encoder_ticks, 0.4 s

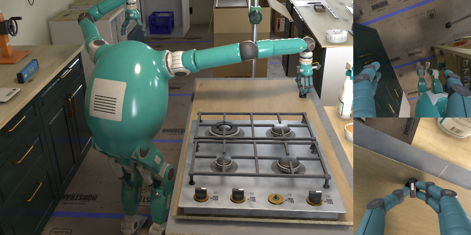R joints 77 106 -74 41 117 -86 92, 354 -772 44, 0 0 -100, -72 -70 0, 11, tips 0 -13 143, 12 15 145, -12 15 145. L joints 120 78 -55 104 -66 115 -29, 446 242 231, 0 1 -100, 0 -100 -1, 126, tips 0 75 145, 12 -74 147, -12 -74 147. Torso joints 387. Base. Camera -1562 -1065 868, 79 41 -45, 44 -90 -5
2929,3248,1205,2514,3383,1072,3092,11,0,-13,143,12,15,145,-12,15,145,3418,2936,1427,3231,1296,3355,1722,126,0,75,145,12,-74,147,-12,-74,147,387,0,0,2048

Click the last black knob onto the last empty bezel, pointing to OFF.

2929,3248,1205,2514,3384,1073,3091,21,0,-18,146,12,16,147,-12,16,147,3419,2936,1427,3231,1296,3355,1722,126,0,75,145,12,-74,147,-12,-74,147,387,0,0,2048
